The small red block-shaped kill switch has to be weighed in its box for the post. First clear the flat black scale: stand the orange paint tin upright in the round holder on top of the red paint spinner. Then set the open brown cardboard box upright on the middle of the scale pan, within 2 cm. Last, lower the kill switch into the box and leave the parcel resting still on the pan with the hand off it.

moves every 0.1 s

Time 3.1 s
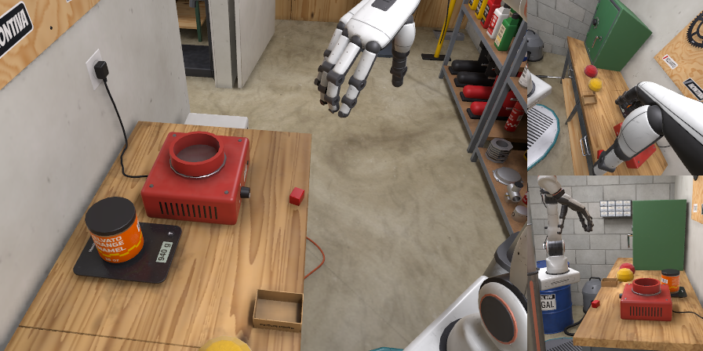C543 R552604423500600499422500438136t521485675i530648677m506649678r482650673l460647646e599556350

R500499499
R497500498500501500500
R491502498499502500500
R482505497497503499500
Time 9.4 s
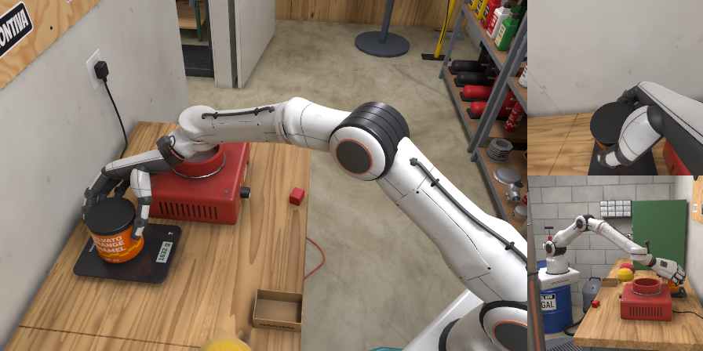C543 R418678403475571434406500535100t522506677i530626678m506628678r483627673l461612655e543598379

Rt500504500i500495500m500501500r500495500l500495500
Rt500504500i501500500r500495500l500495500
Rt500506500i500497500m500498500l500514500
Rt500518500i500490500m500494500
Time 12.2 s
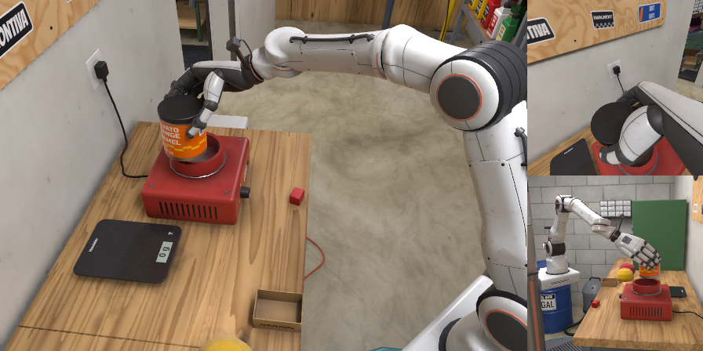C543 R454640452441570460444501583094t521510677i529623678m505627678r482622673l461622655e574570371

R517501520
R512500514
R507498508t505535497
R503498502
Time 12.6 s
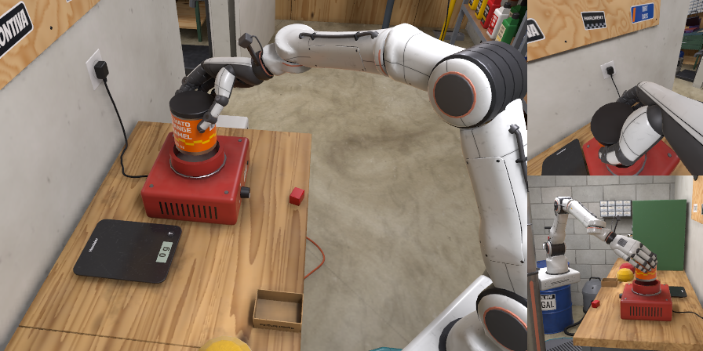C543 R459641458441570460444501583094t521510677i529623678m505627678r482622673l461622655e574571375

R501497500
hold
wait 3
R501497498
hold
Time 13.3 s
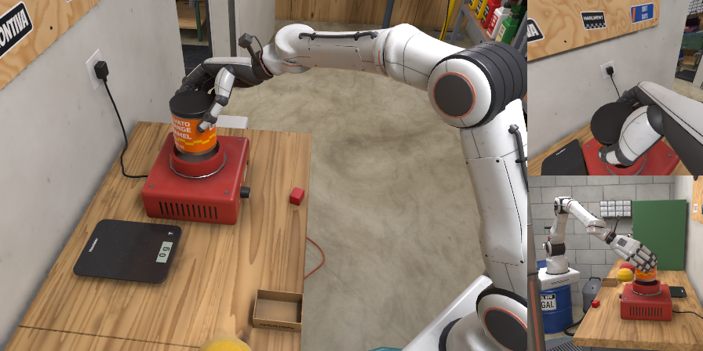C543 R459641458441570460444500583094t522510677i529623678m505627678r482622673l461622655e574571375

hold
hold
R500502501
R499509502
R500515502
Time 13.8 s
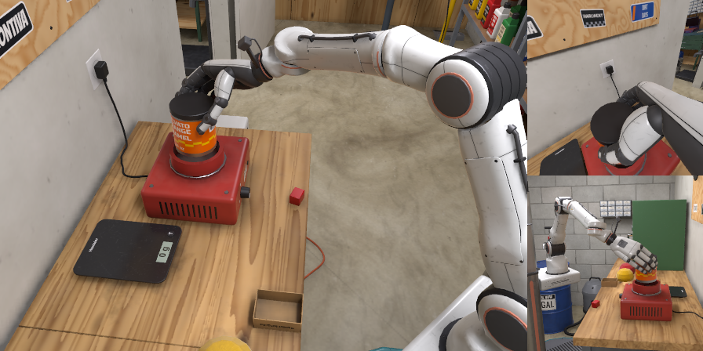C543 R458644458442571460444501583094t522510677i529623678m505627678r482622673l461622655e574572376

R501517500
R502517499t503535496
R501516499
R501511499
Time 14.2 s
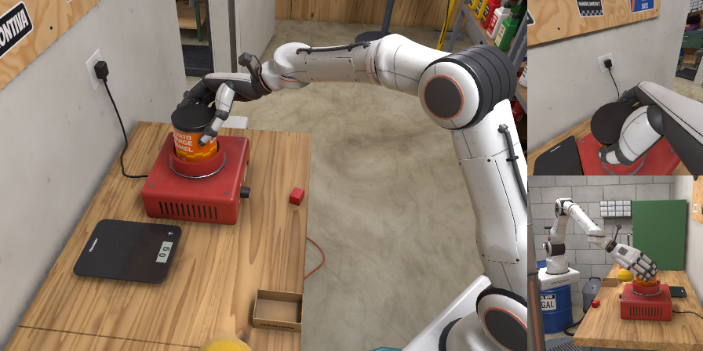C543 R458652458441570460444501583094t522510677i529623678m505627678r482622673l461622655e572574378

R501506499
R501501499
hold
hold
R501498499t501518500i500490500m501494500r500497500
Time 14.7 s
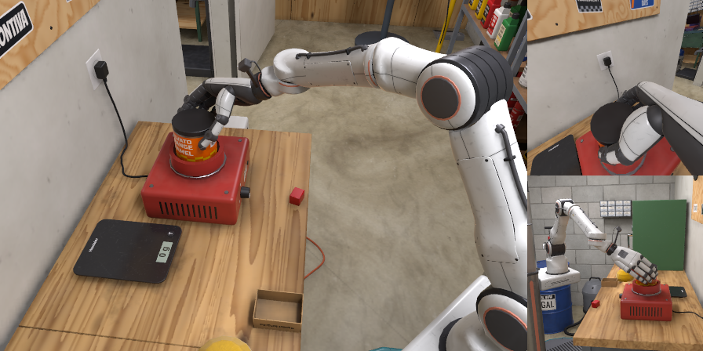C543 R458654458441570460444500583094t522510677i529623678m505627678r482622673l461622655e572575379

R501497499t500499500i500499500m500499500r500499500
Ri500501500m500501500r500501500l500501500
Rt501499500i500502500m500502500r500502500l500502500
R501499499t501500500i500503500m500503500r500503500l500503500
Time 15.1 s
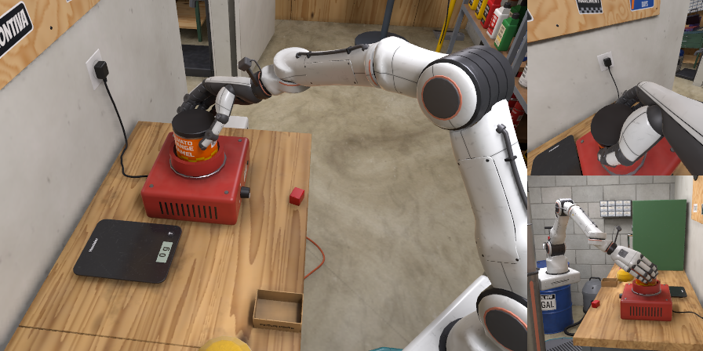C543 R458654458441570460444500583099t521506677i529625678m505628678r482623673l461623655e572575379

Rt500499500i500503500m500503500r500503500l500503500
Rt500492500i500508500m500508500r500511500l500510497
R501499499t500485500i500512500m500513500r500515500l500514495
R502494499t500484500i500516500m501516500r500518500l500517493
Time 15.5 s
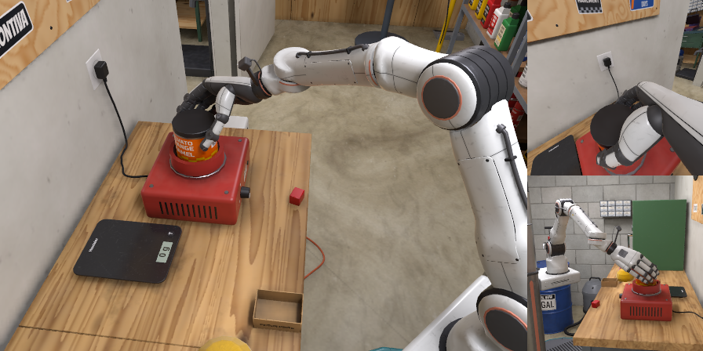C543 R458654459441570460444500583116t521498677i530633678m505637678r482634673l461633652e572575379

R502487500t500489499i500508501
R504477501t500496500i500504501m501504500
R507468501i500501500m500498500
R512460499501498499500t500501500r501501500
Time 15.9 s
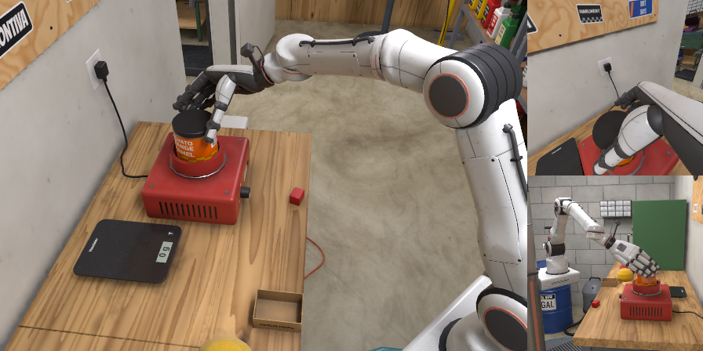C543 R460645459441570460444500583136t521487676i530643679m506647678r482645673l461644647e574573377

R517459494502496499500
R526471481503493498500
R535487469504490497500
R538497463505488497500
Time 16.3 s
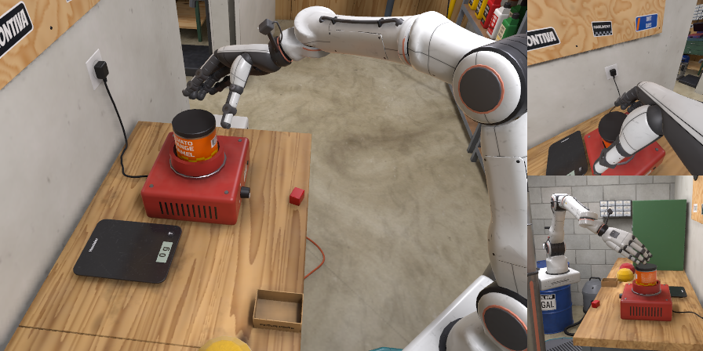C543 R471633452447574458437498577134t521488676i530643679m506645678r483646673l461644647e581566369

R537502462505487497500
R537504461504487497500
R537505460504487496500
R536504459504486496500
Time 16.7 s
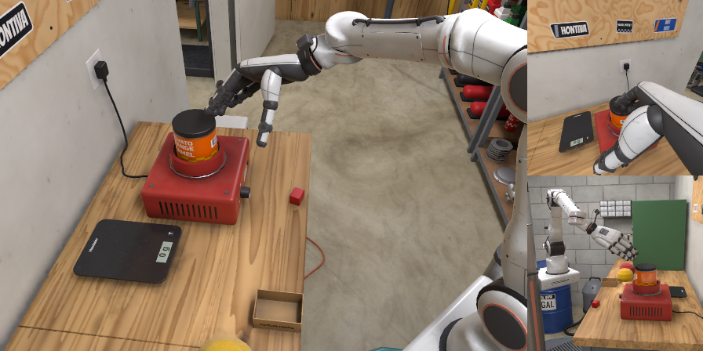C543 R488634436458579456424495565135t521488676i530643679m506645678r483646673l461644647e590559358

R533504457504486496500
R529504454505486495500
R524504450505486495500
R516504447504486496500
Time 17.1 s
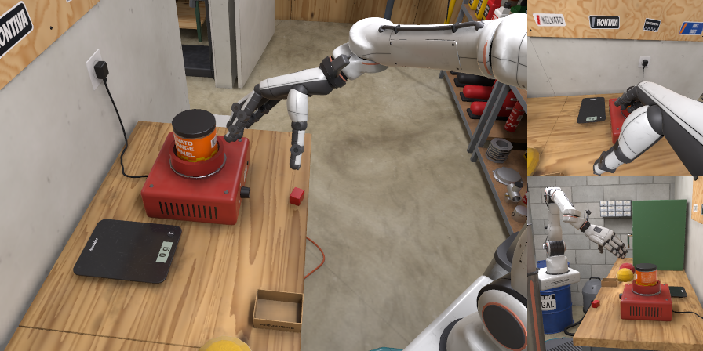C543 R502636416471585456413495548135t521488676i530643679m506645678r483646673l461644647e597556345

R507505446504487496500
R500508445504488496500
R495514447503489497500
R497524452503490498500
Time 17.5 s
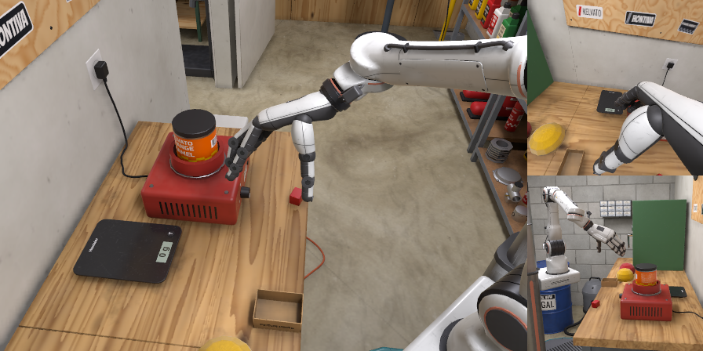C543 R504640394482589458405497532135t521488676i530643679m506645678r483646673l461644647e603554333

R501533457503490498500
R505540463502491498500
R507544470502493498500
R509546475502494498500
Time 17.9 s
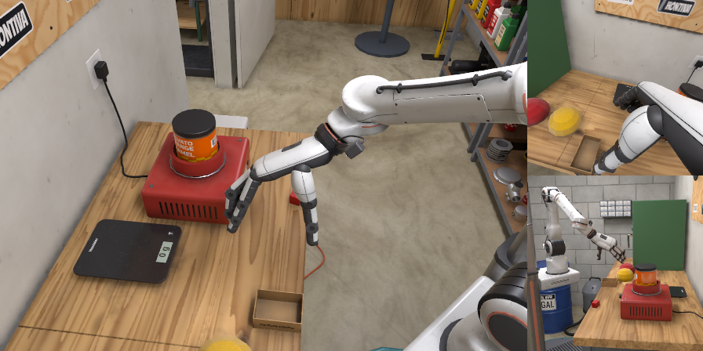C543 R507657378491591460402499520135t521488676i530643679m506645678r483646673l461644647e605554331

R510545477502495499500
R509538481502496499500
R508532485502496499500
R505523489501497499500
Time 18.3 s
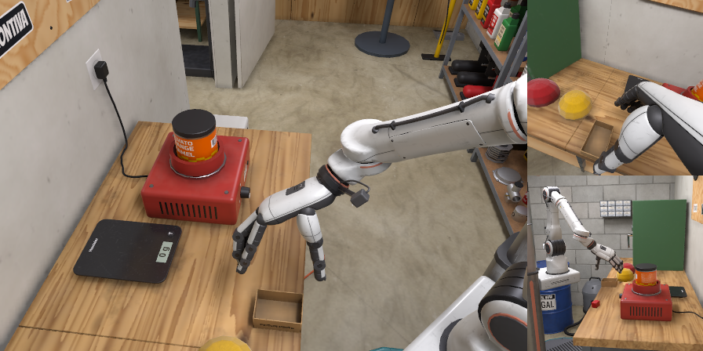C543 R511674369495592462401500512135t521488676i530643679m506645678r483646673l461644647e603554333

R503514493
R502506496501499500500
hold
R500499499500500500500
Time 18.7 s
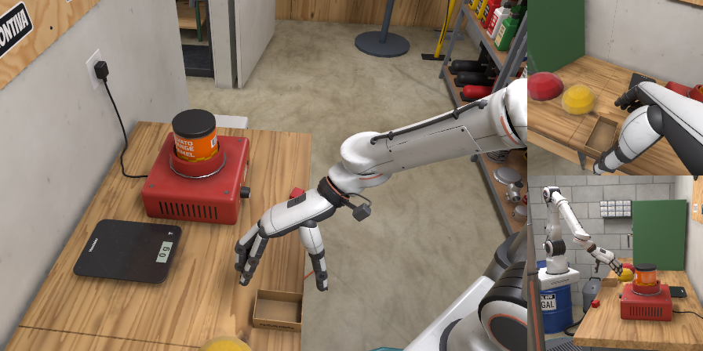C543 R512678367496593463401500510135t521488676i530643679m506645678r483646673l461644647e602554334

hold
Ri500502499
Ri499503499m500491499r500498500
Rt500498500i496504499m500459491r499472499l501489505
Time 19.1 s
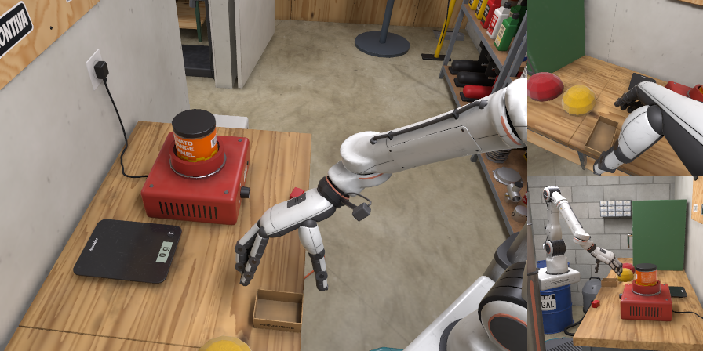C543 R512678367496593463401500511131t521488676i529643679m506639678r483644673l461644648e602554334

R500500500t500497499i494506497m501427461r501429477l504450506
Rt500497499i493504498m503433438r503419442l509416478
Ri497503499m498463446r503446426l509427438
Ri497504499m499488472r502482447l504464438
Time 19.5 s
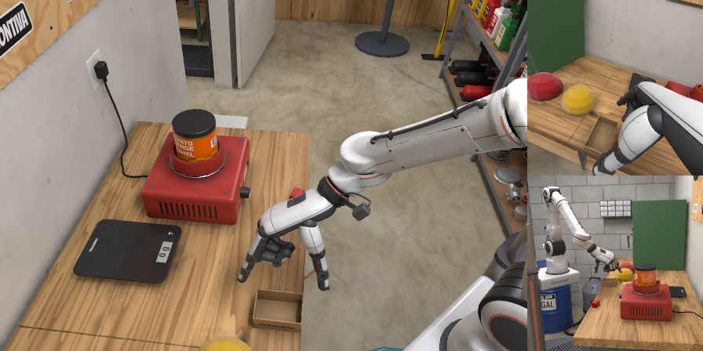C543 R512678367496593463401500511100t521485675i523648676m507563615r485557606l469553608e602554334

Ri499500500m501497490l502496463
Ri498500500m502499492r500501495
Rr500501498l501500497
Rl501500497
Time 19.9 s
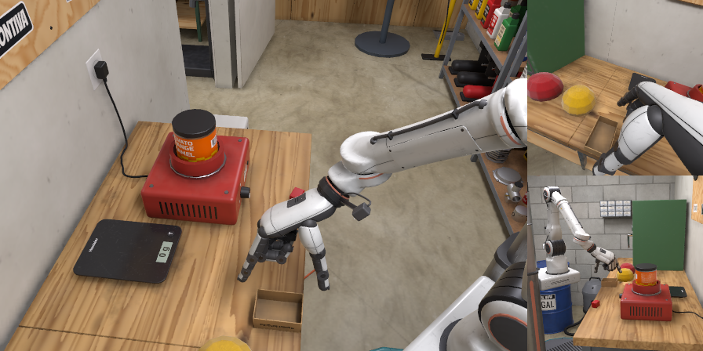C543 R512678367496593463401500511098t521485675i521647677m509562606r486557594l470554587e602554334

Rm500500499
Rt500509502i500497501l500502497
R500504499t500511501i500492501
R500509497t500509501i500488501l500501499
R499516496t500505500i500494500
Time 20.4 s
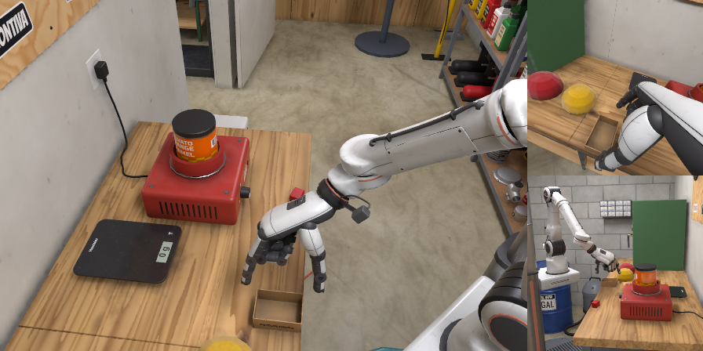C543 R512680367496593463401500511083t521495676i522638678m509562605r486557594l470556585e601555335

R499520495i499500500
R499524495t500507501i500497501m500500498r500500498l501500499
R499523494t500502500i500498500m499500500r500499500l501500500
R499521494m500500501
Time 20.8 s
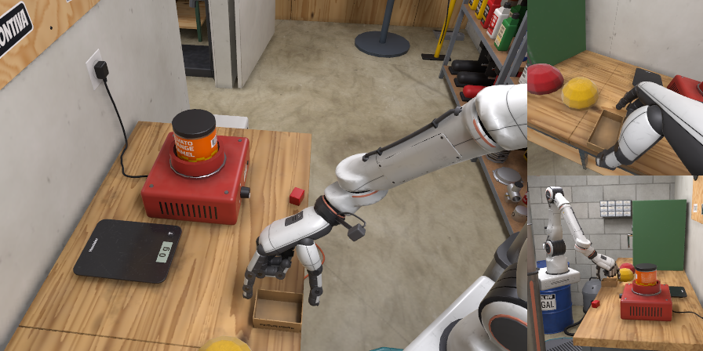C543 R512690365497593462401501510076t521500677i521634679m509562604r486557593l470555584e595555341

R499516496m500500501r500500501
R500512497t500499500
R500509497
hold
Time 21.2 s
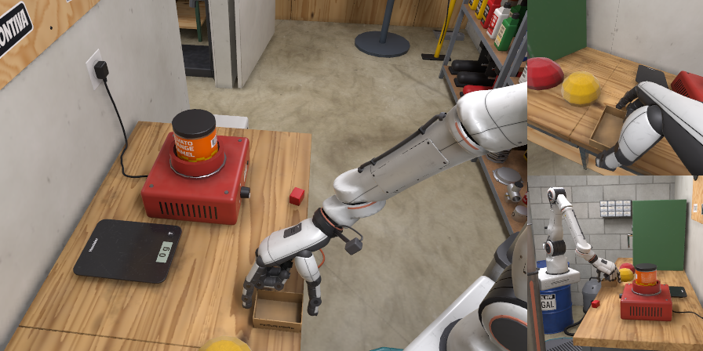C543 R511696363497593462401501510079t521498677i521635678m509562605r486557594l470555585e591556345

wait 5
R500500500
hold
R500500500
R500500500
hold
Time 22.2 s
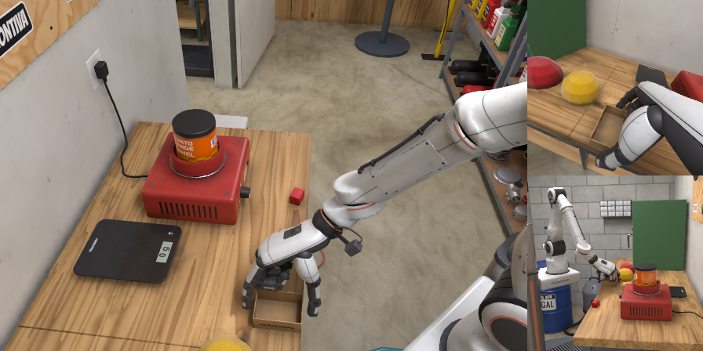C543 R511696363496593463401500510079t521498677i521635678m509562605r486557594l470555585e591556345

hold
Rt500505500i500495500
hold
Rt500505500i500495500
Rt500505500i500495500
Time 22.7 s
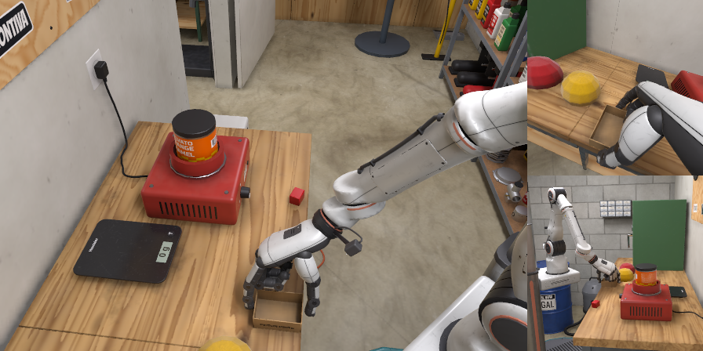C543 R511696363496593463401500510071t521504677i521629678m509562605r486557594l470555585e591556345

Rt500505500i500495500
Rt500505500i500495500
Rt500504500i500495500
Rt500502500i500497500
Rt500506500i500494500m500500496r500500496l500500497
Rl501500496
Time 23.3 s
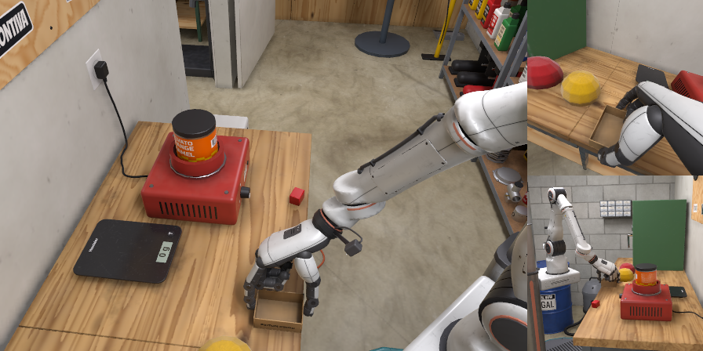C543 R511697363496593463401500510065t521507677i521625678m509562605r486557593l470556584e591556345

R500496499t500508500i500492500m500500495r500500496
R500490499m500500495r500500496l501501496
R500481500r500500496
R500472500m500500496r500501496l501501497
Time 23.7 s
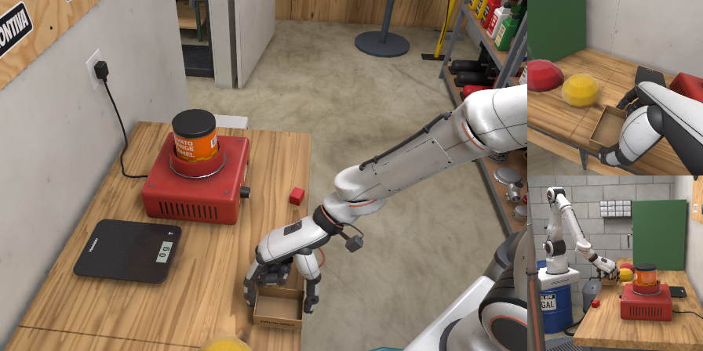C543 R511692363496593463401500511064t521508676i521624678m509562598r486557587l470556579e594555342

R492467503m500500496r500501496l500501497
R477468509500501500500
R463476515m500501496r500501497l500501497
R454487519499501500500
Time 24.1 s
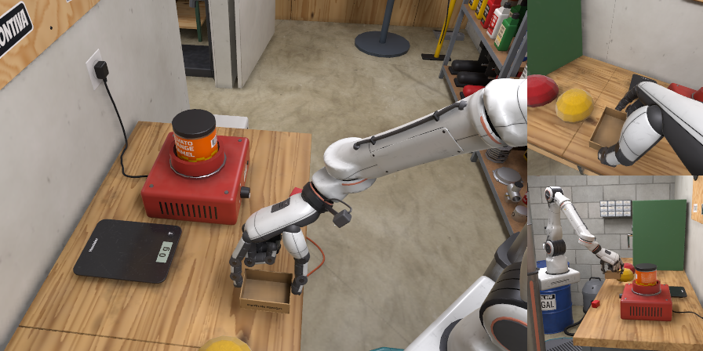C543 R502679367496593463401500512064t521508676i521624678m509562593r486558583l470558575e596555339

R450496521499502500500r499502498
R449499522500503501500
R451499522501503501500
R450498522501503501500
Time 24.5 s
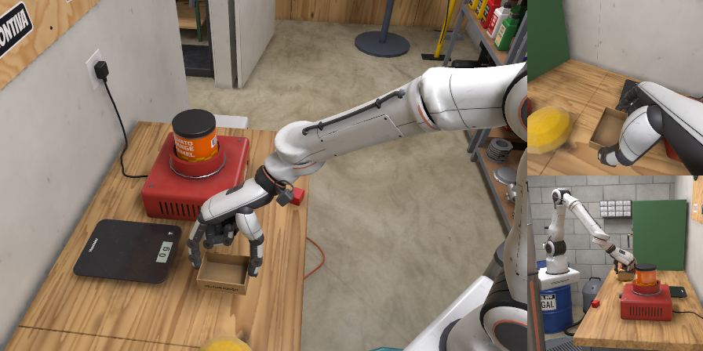C543 R480678377496593463401502514064t521508676i521624678m509563592r486559582l470558574e581559350

R450498521500503502500
R451498521500503502500
R450498522501503502500
R450498522501503502500
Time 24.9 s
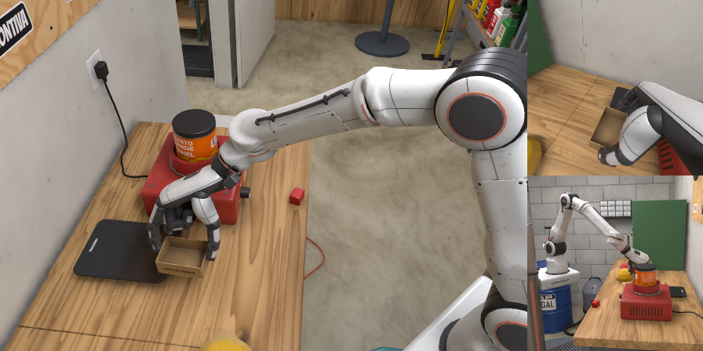C543 R457678387495593462402502518064t521508676i521624678m509563592r486559582l470558574e567567358

R450498521501503502500
R450498522501503501500
R452501521501503501500
R453505520501503502500
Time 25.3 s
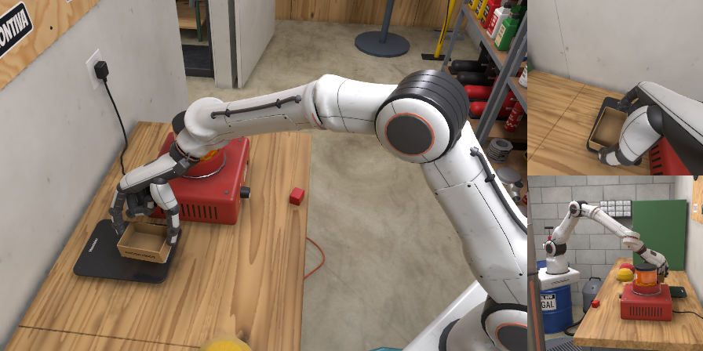C543 R435678396494593463402502521064t521508676i521624678m509563592r486559582l470558574e552579366

R459511518
R468516514500502502500
R478517509
R486514506
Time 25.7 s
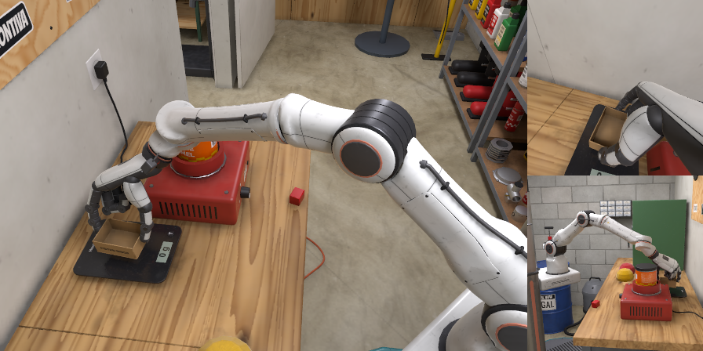C543 R420684402493592463403502523064t521508676i521624678m509563592r486559582l470558574e541594371

R493509503501501502500
hold
hold
R501499500
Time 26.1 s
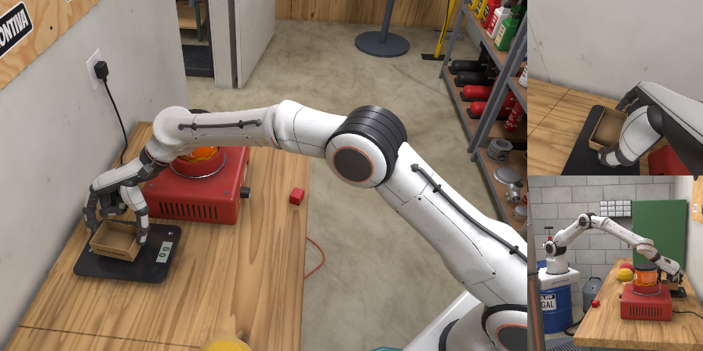C543 R418687403492593463403501523064t521508676i521624678m509563592r486559582l470558574e540596372

hold
R501501501
R500504502
R499506503
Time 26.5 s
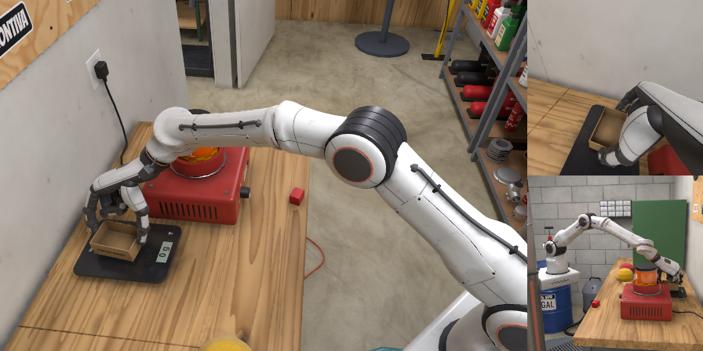C543 R418688404492593463403500523064t521508676i521624678m509563592r486559582l470558574e540597372

R498508503
R499507503
R500506501
R501503500
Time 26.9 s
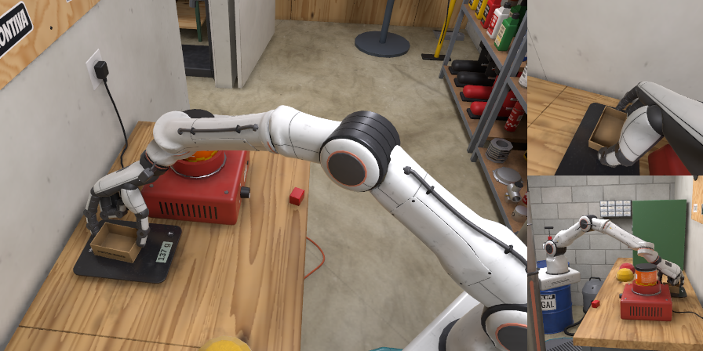C543 R417691405491593463403500523064t521508676i521624678m509563592r486559582l470558574e538599373

R501503499
hold
hold
R502501499t499506500i501495500
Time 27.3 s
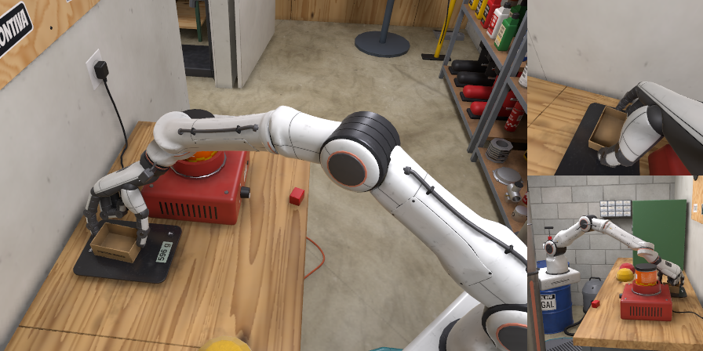C543 R417691405491593463403500523065t522507676i521624678m509563592r486559582l470558574e538600373

R502500499t499502500i500498500
R501500499t500499500i500501500
R501499499t500498500
R501493499t500498500i500502500
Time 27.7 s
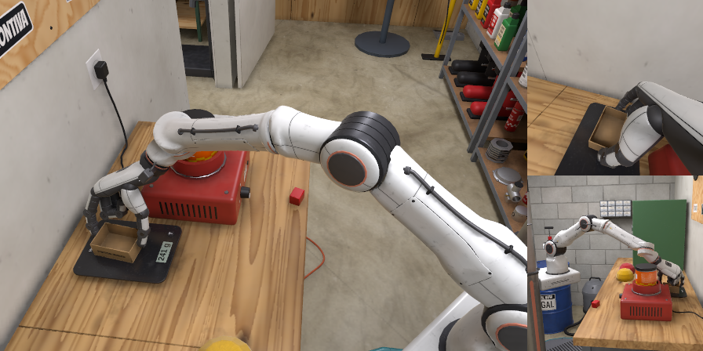C543 R417691405491593463403500523067t521506676i521625678m509563592r486559582l470558574e538599373

R501486499t500498500i500502500
R501475499t500495500i500506500m500500502r500499502l500499502
R504467499t500493500i500509500m500499507r500497504
R514462500501500500500i500507500m500500509r500498509l501496505
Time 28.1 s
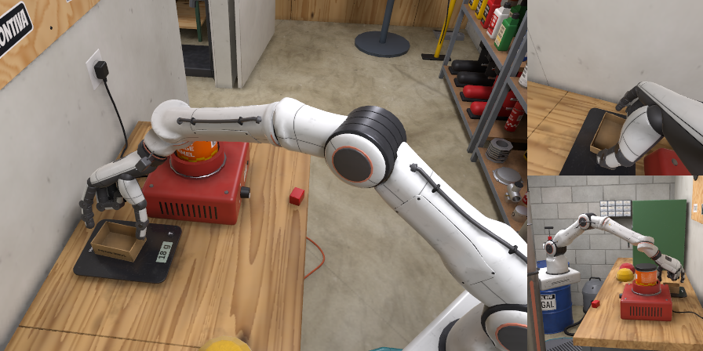C543 R417681405491593463403500524075t521501676i521632678m509563594r486558584l469557576e541595372

R527463500503501499500m500500508l501498507
R541472500504502498500m500500506r500501505
R551482500504502498500m500499504r500500503l500501504
R554489500504502498500t500501500i500499500m500499503r500500503
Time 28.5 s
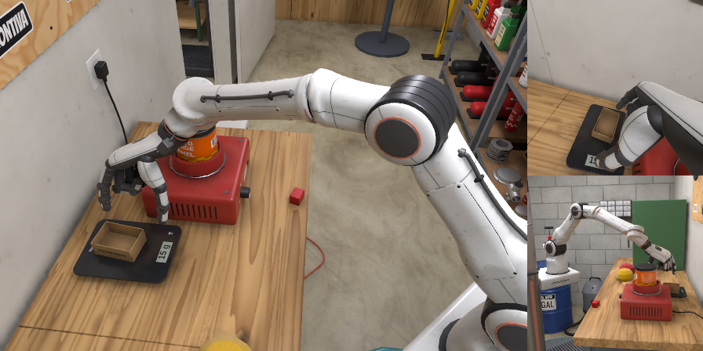C543 R433669406491595469404500526079t521498676i521635678m509562604r486557592l469555583e554578366

R555491501505502497500l501500502
R555492502505501497500m500500501l501500501
R554493504504501497500
R554495508505502497500
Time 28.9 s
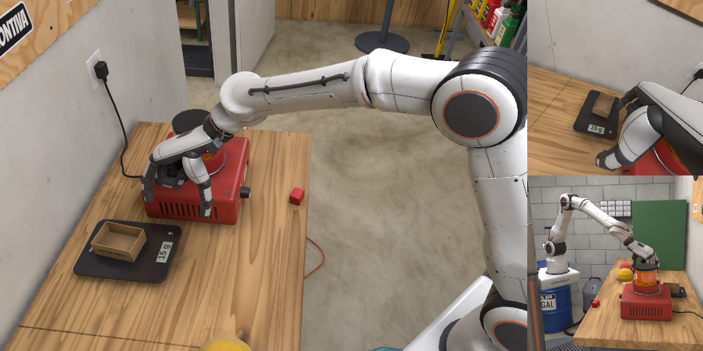C543 R457666407492597476405499530078t521499676i521634678m509561605r486557594l470555584e570565359

R553496511505502496500
R552498515505501496500
R551499520505501496500
R550501524505502497500
